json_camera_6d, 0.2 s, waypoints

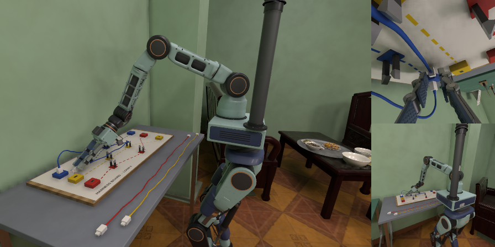R -445 169 794, -52 77 -37, 77 23 -60, 24. Base. Camera 456, 4 -96 -29
{"arm": {"position": [-0.445, 0.169, 0.794], "rotation": [0.381, 0.596, 0.707, 0.766, 0.225, -0.602], "gripper": 0.024}, "base": [0.000, 0.000, 0.000]}

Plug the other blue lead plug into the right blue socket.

{"arm": {"position": [-0.446, 0.173, 0.794], "rotation": [0.381, 0.596, 0.707, 0.765, 0.227, -0.603], "gripper": 0.024}, "base": [0.000, 0.000, 0.000]}
